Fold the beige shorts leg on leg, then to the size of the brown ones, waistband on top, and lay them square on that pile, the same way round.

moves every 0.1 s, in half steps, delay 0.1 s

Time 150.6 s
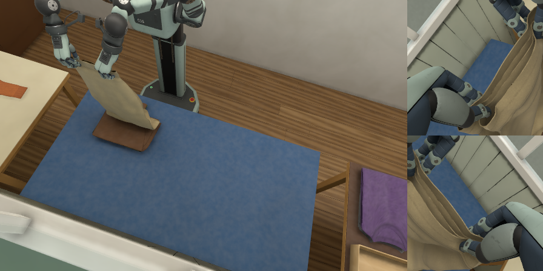C566 R395682402517598513493514401000t513531604i518543606m504543606r489539602e373634489 L426682392494598521552485584000t513470605i518458606m504458606r489461602e497632447

R500498502
L502498500
hold
hold
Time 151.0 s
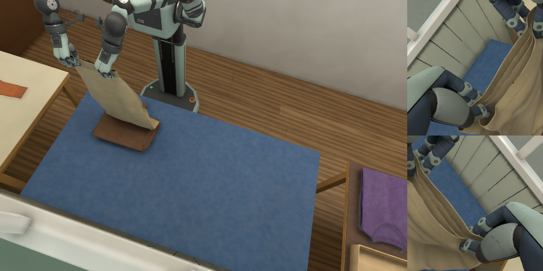C566 R395682402517598513493514401000t513531604i518543606m504543606r489539602e373634489 L426682392494598521552485584000t513470605i518458606m504458606r489461602e497632448

hold
hold
hold
hold
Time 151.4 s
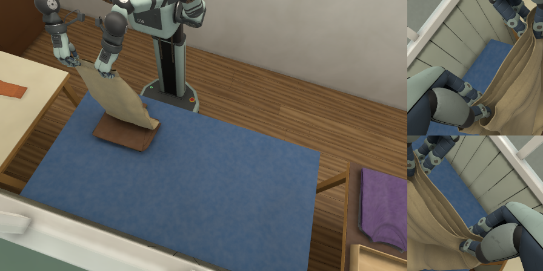C566 R395682403517598513493514401000t513531604i518543606m504543606r489539602e373634489 L426682393494598521552485584000t513470605i518458606m504458606r489461602e497632448

hold
hold
hold
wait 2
R501484504 L504486503498500502500
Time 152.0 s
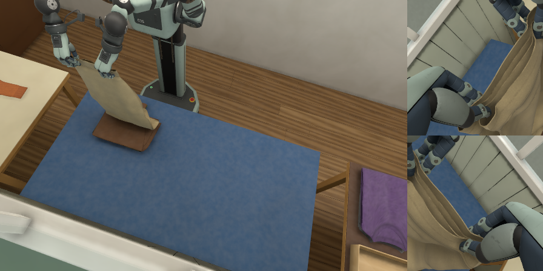C566 R395682402517598513493514401000t513531604i518543606m504543606r489539602e373634489 L426682393494598521552485584000t513470605i518458606m504458606r489461602e497632448

R501470504 L503470505
R503462507500500502500 L505460507
R502460511 L504460509
R504460513 L506460511
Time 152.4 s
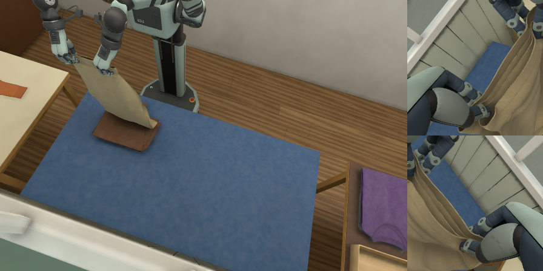C566 R395677403517598513493514401000t513531604i518543606m504543606r489539602e376632490 L426677393494598520552486584000t513470605i518458606m504458606r489461602e497631450

R505460515498500500500 L505460515
R506460520 L508460520498500500500
R505462525e508492510 L510462524
R508466532500500502500e506492511 L510466531
